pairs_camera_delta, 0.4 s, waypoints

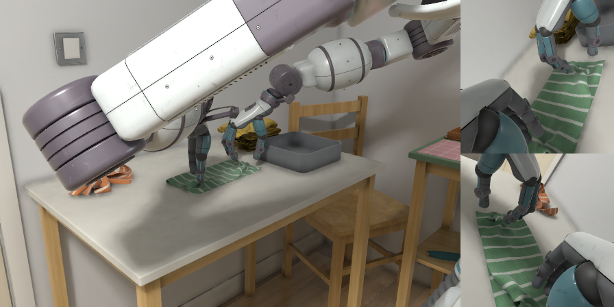R 47 2 1278, 0 95 31, -100 1 -3, 46, tips 21 25 153, 30 91 155, 6 91 155. L -83 46 1130, 0 95 32, 14 31 -94, 39, tips 21 -28 153, 30 -88 155, 6 -88 155. Camera 439, 0 -95 -30

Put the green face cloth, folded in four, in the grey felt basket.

R: position x=+0 y=-10 z=-3 rotation rx=+0.0 ry=+0.1 rz=+0.0 grip=+1 thumb thumb_x=+0 thumb_y=+0 thumb_z=+0 index index_x=+0 index_y=-1 index_z=+0 middle middle_x=+0 middle_y=-1 middle_z=+0 | L: position x=+0 y=-10 z=-3 grip=-1 thumb thumb_x=+0 thumb_y=+0 thumb_z=+0 index index_x=+0 index_y=+0 index_z=+0 middle middle_x=+0 middle_y=+0 middle_z=+0
